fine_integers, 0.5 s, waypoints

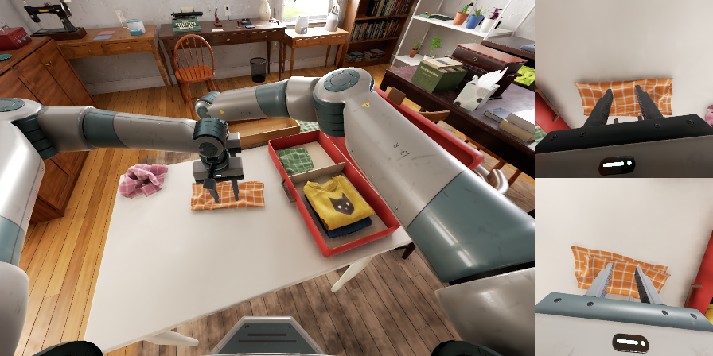R 617 147 50, -8 -1 -100, 15 -99 0, 52. L 528 135 50, 9 1 -100, -15 99 0, 53. Base. Head 0 48. Camera 135 2 586, 67 0 -75, 0 -100 0
61668,14707,4991,31224,2320,-1333,5240,52798,13465,4977,-2303,30469,76,5315,0,0,0,-7,8378

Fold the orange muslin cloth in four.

61768,14736,3927,31265,2111,-1274,5240,52796,13417,3939,-2062,30543,5,5315,-40,26,2,-9,8379
